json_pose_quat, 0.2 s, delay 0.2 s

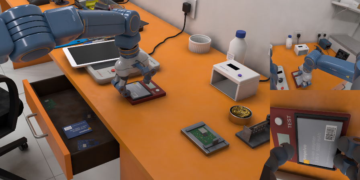R 690 -51 788, 19 -1 -98, -98 3 -19, 56, tips 0 -40 110, 15 39 112, -15 39 112. L 489 103 1174, 82 -57 -8, -52 -79 32, 115, tips 0 72 116, 15 -71 117, -15 -71 117. Camera 240 -803 1321, 43 73 -53, 86 -50 2
{"right": {"position": [0.690, -0.051, 0.788], "rotation": [0.065, -0.694, 0.714, -0.068], "gripper": 0.056, "thumb": [0.000, -0.040, 0.110], "index": [0.015, 0.039, 0.112], "middle": [-0.015, 0.039, 0.112]}, "left": {"position": [0.489, 0.103, 1.174], "rotation": [0.305, 0.727, -0.104, 0.606], "gripper": 0.115, "thumb": [0.000, 0.072, 0.116], "index": [0.015, -0.071, 0.117], "middle": [-0.015, -0.071, 0.117]}}

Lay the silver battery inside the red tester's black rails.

{"right": {"position": [0.714, -0.052, 0.792], "rotation": [0.105, -0.689, 0.709, -0.109]}}
